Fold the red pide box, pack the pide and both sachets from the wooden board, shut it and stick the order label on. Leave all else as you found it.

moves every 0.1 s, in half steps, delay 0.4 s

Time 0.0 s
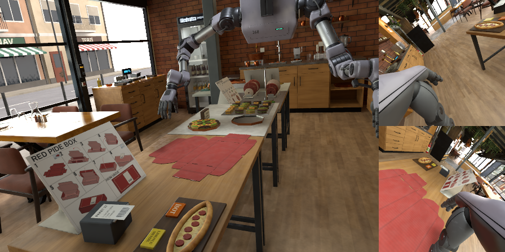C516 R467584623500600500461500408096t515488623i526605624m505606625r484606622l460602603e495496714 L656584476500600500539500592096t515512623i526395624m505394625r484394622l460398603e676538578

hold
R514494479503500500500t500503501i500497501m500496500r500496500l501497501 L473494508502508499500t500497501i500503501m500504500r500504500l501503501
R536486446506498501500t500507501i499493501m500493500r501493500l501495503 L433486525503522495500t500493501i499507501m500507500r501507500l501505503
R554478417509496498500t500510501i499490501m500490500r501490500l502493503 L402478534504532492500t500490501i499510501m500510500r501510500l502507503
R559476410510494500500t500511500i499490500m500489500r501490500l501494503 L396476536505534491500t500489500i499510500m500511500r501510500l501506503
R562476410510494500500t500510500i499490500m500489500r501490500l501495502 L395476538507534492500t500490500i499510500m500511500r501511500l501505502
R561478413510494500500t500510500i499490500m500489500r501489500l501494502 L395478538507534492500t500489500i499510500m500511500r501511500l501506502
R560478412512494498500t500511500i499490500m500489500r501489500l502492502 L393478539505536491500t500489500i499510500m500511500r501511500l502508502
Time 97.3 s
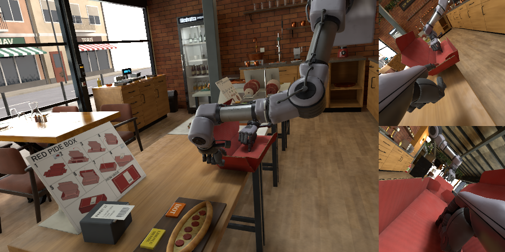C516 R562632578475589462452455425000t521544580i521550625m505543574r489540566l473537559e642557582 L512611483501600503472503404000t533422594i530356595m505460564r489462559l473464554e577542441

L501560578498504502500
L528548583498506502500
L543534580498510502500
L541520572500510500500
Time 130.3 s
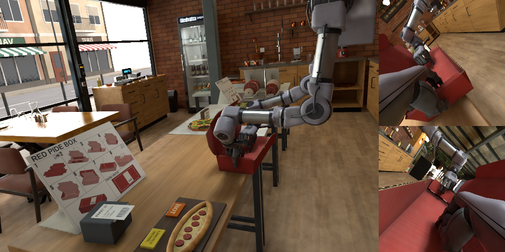C516 R562631575476589462451455425000t521544580i520546624m505543574r489540566l473537559e642557580 L538624522494600506453503412034t516464624i524415625m505416624r488459558l473462556e600560470

L510496506504500506500t501495498i500499500m500499500
R510524504 L508496506504500506500m500501500
R508514502i499490495 L508496504502500504500t502492498m500502500
R508502500 Lt502490498m500503500
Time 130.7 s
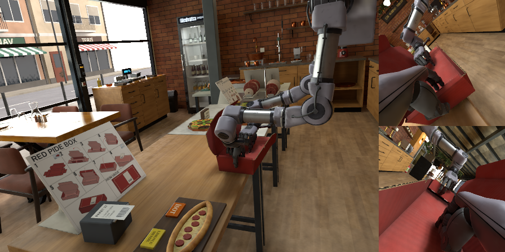C516 R562631574476589462451455425000t521544580i520546624m505543574r489540566l473537559e642557580 L539624523493600507453503412043t515470624i524412625m505412624r489459559l473462556e601560471

R508480504 Lt500502500i500503501m500502501r500501507l500500504
R506456506i499492496 L502502502t499502500i500505501l500500503
R500430510498500502500i500498499 Lt499499499i499507500m500504500r500500504l500500501
R501412512494498504500i500502501 L498502500i500505500m500502500r500499498l500500498
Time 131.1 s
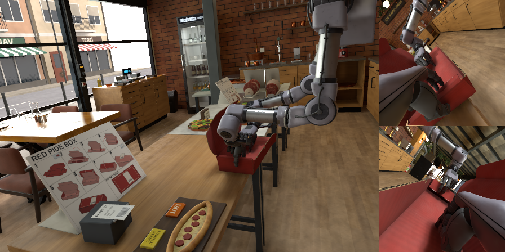C516 R562631574476590463451456425000t521544580i520544623m505543574r489540566l473537559e642557579 L540623524490599509453503412044t516471624i524410625m505413624r489459559l473462556e603560470

R503400514492498504500i500503501 L500502500t500496499r500500497
R503392514490496504500 Lt500495499i500503500m500502500r500500497l500500498
R501390514490496506500i500502501 Lt501493499i500504500r500500497l500500498
R501392514488496507500 Lt501495499l500500498
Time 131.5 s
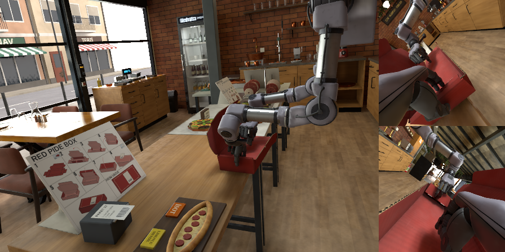C516 R563621576476590463451456425000t521542581i520541622m505543574r489540566l473537559e646558576 L541623524490599509453503412041t515471624i524414625m505416625r489460565l473462558e604560470

R501388512488496507500 Lt500497499i500503500m500501500r500499497l500500498
R501390512488496505500i500502501 Lt500499500i500502500l500499498
R501386514488498505500 Lt500501500i500501500m500500501r500499500l500499499
R499392514490498504500 Lm500499500r500500502l500499501
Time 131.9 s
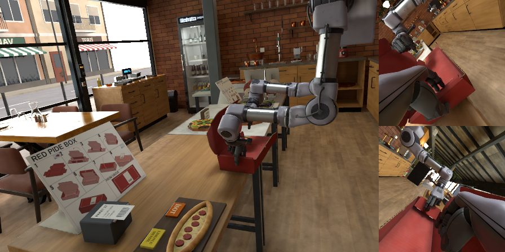C516 R563598579473586457455449426000t521543581i520544623m505543574r489540566l473537559e651559575 L541623524490599509453503412038t515469624i524415625m505417625r489460561l473462556e604560470

R489406516490496504500 Lt500501500r500500503l500500502
R473422523492496504500 Li500500501
R451454532494498504500 Lm500499500r500500502l500501502
R432480539 Lt500501500i500501500r500501502
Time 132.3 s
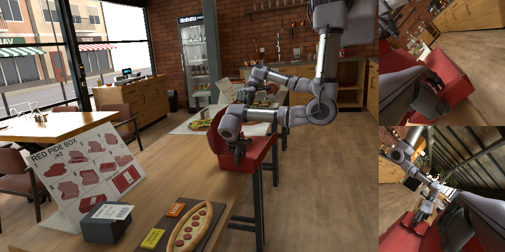C516 R563575581471582451458443430000t521544580i520546624m505543574r489540566l473537559e651560580 L541623524490599509453503412039t515470624i524415625m505417625r488459559l473461554e604560470

R422498541 Lt500499500
R424504539 Lt500495499i500504499m500502500r500500499
R449520526 Li500504500m500503500r500499498l500499498
R480536511 Lt500497499i500503500m500502500r500500497
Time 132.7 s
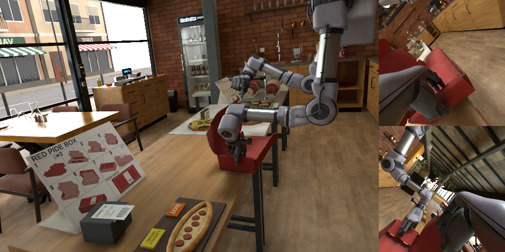C516 R556562586469579447461439431000t521544580i520546624m505543574r489540566l473537559e645557588 L541623524490599509453503412040t515470624i524414626m505416625r489459562l473462556e604560470

R506546498 Lt500499500i500502500m500500501r500499498
R514544493 Li500501500m500499500
R520528489 Lt500501500r500500501l500500501
R522510489 Lr500501502
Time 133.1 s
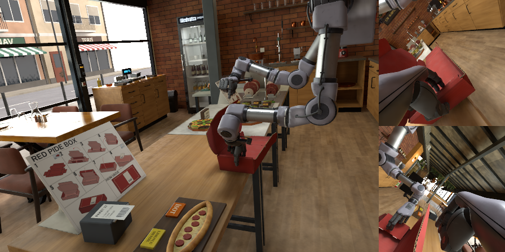C516 R543564593469579446461438432000t521544580i520546624m505543574r489540566l473537559e633551596 L540623524490599509453503412038t515469624i524415625m505417625r489459561l473462556e604560470

R523502487 Li500501500m500499500r500501503l500501502
R523500487
R523502487 Lt500501500r500500502
R523502487i500501500 Li500501500l500500501
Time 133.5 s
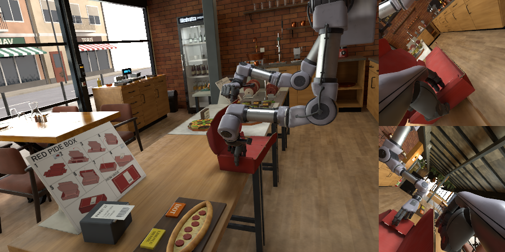C516 R546571592469579447461438432000t521544580i520546624m505543574r489540566l473537559e635552594 L541623524490599509453503412040t515470624i524415625m505416625r488459561l473461555e604560470

R523502487
R521500487 Lt500512501i499509500m500508500r500500503l500500503
R514500493i500503501 Li499511500
Li499511500
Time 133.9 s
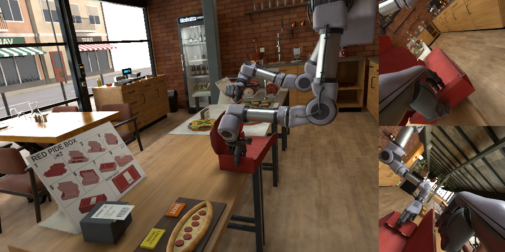C516 R551571589469579447461438432000t521544580i520546624m505543574r489540566l473537559e640555591 L541623524490599509453503412041t515471624i524415625m505415625r489460563l473462557e604560470

Li499507500
Ri500502501
Ri500501500
hold
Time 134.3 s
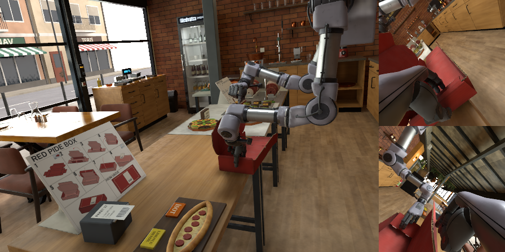C516 R554571587469579447461438432000t521544580i520546624m505543574r489540566l473537559e644557589 L541623524490599509453503412044t515481625i523423625m505422625r489460566l473462560e604560470

Lt500497500i500502500m500502500
L498502498t500495500i500501500m500505500
L498504496498502498500t500495500
L496504494t500500499m500505500
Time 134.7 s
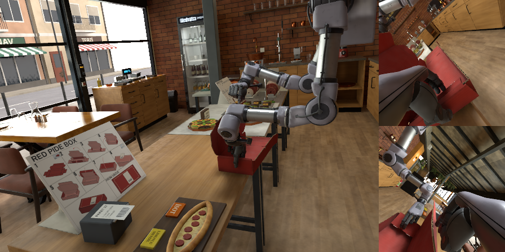C516 R554571587469579447461438432000t521544580i520547624m505543574r489540566l473537559e644557589 L541623524490599509453503412043t515483625i523427626m505423625r489460566l473462560e604560470

L496504494498502498500t500499500m500501500
L496504494496502498500t501492499i500505499m500503499r500500499l500500499
L496504494496502496500r500500498l500500498
L496504496i500505499m500503499r500500497
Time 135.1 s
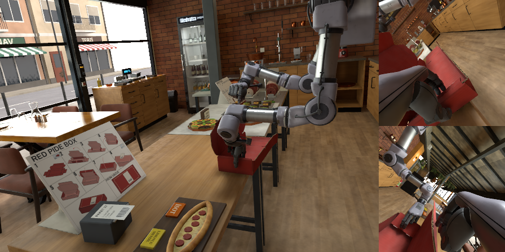C516 R554571587469579447461438432000t521544580i520547624m505543574r489540566l473537559e644557589 L540623524491599508452503412038t515480625i523426626m505427625r489460566l473462560e603560470

L498504494498500496500t500493499i500505499m500504499l500500498
L498506494496502496500t500493499i500506499m500506499r500500498l500500498
L496506494t500492498i499507499
Lt501491498m500507498r500500498
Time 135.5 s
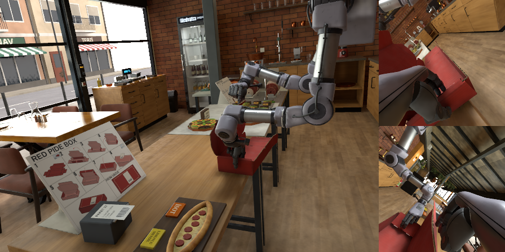C516 R554571587469579447461438432000t521544580i520548624m505543574r489540566l473537559e644557589 L540624523493600506451502413034t515477624i523428625m505428625r489459565l473462559e601560471

Lt501490498i499507499m500507498l500500499
R500500498i500503501 Lt501490498i499508499m500508498
Ri500499500 Lt501489498
Ri500499500 Lt501488497i499509498m500508498r500499499l500499499
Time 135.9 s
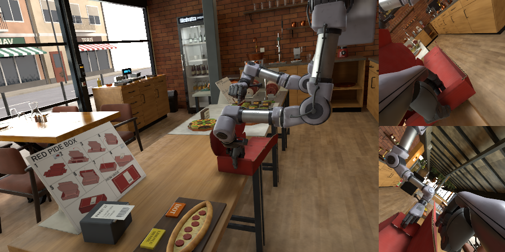C516 R554571588469579447461438432000t521544580i520548624m505543574r489540566l473537559e644557589 L539624522495600505451502413030t515475624i523429625m505429625r489459563l473462556e599560471

Lt501486497m500509497
hold
Ri500499500 Lt501484496i499510498m500510497r500500499l500500499
Ri500499500
Lt501483495i499511497m500511496
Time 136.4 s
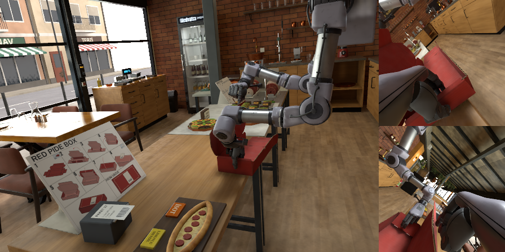C516 R554571587469579447461438432000t521544580i520548625m505543574r489540566l473537559e644557589 L539624522495600505451502413029t515474624i523430626m505430625r489459561l473462555e599560471

Lt502481495r500500499
hold
Ri500499500 Lt502479494i499512497m500512496l500499499
hold
Lt502476492i499515496m500515495r500499499
Lt502475492i499516496
Lt503474491m500516494l500500499
Lt503473490i499516495m500516493r500500499
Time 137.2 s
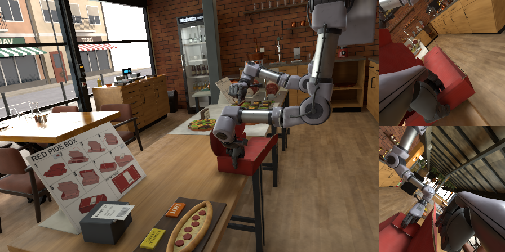C516 R554571587469579447461438432000t521544580i520547625m505543574r489540566l473537559e644557589 L539624522495600505451502413028t515473624i522431625m505430625r488459559l473461554e599560471

Lt503472490i499517495m500517493
Ri500501500 Lt503471489
R498500502
R488498507500502500500 Lt504469488i499518494m500518492r500500499l500500499
R478494511i500502501
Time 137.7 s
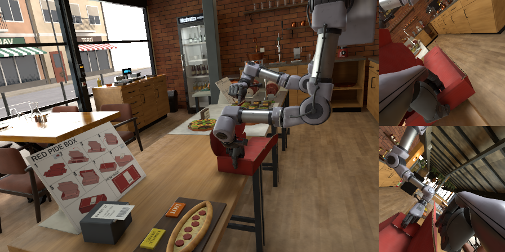C516 R554571587469579447461438432000t521544580i520546624m505543574r489540566l473537559e644557589 L539624522495600505451502413026t514473624i522432625m505431625r488458558l472460552e599560471

R473492513500504500500i500502501 Lt504467487i499519494m500519492r500499499
R475486513500504500500
R480472511
R486458509
R496456502 L502502500
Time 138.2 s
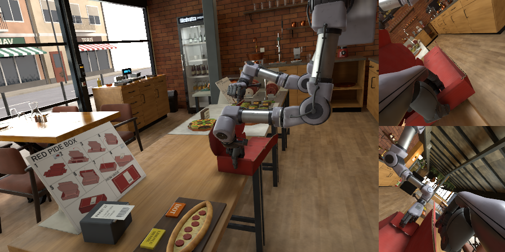C516 R552571588469579447460438432000t521544580i520545624m505543574r489540566l473537559e642556590 L539624522495600505451502413026t514472624i522432625m505431625r488458557l472460552e599560471

R506464498500498500500 L502502502500498500500
R518478491500496500500 L504502504500496500500
R524492489500494500500 L506502506500494500500
R529500487500494500500 L506504510498492500500
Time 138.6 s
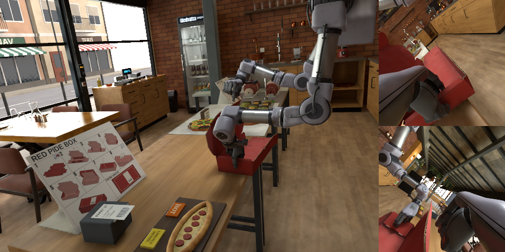C516 R548565591468579447459438433000t521544580i520547625m505543574r489540566l473537559e638554592 L539624522495600505451502413026t514472624i522432625m505431625r488457556l472461551e599560471

R529502487500494500500 L506504510498492500500
R529502487500494500500 L506502510500494500500t506466486l500499499
R527502487500492500500 L506502508500494500500
R528506489500492498500 L506502508500494500500
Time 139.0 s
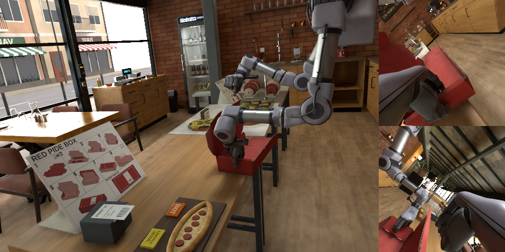C516 R550560589469579447461439431000t521544580i520547625m505543574r489540566l473537559e639554592 L539624522495600505453502412025t514473624i522433625m505432625r488457556l472461551e600560471

R524512489500494498500 L506502508500492500500
R519530487502496498500 L504502508
R515552483506498496500 L504502504
R507578484510502494500
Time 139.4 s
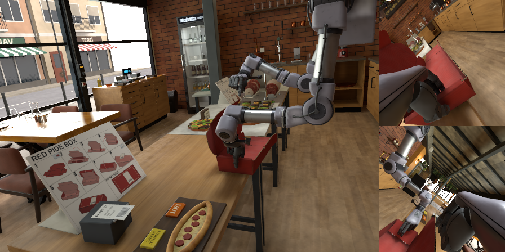C516 R556560586471579446464439430000t521544580i520547625m505543574r489540566l473537559e643556590 L540624523495600504457502410025t513473624i522434625m505432625r488457556l472460551e602560471

R499596484514504493500
R495606486514504493500
R495610484514504493500
R495608484514504493500
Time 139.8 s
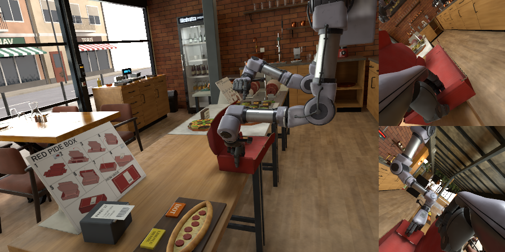C516 R561567584474580447465441428000t521544580i520547625m505543574r489540566l473537559e645557587 L541624525495600504460502408024t513472624i522434625m505432625r488457556l472460550e603561472

R493610482514504491500
R493606484510502494500l500500502
R495602486506502496500l500500502
R494592490
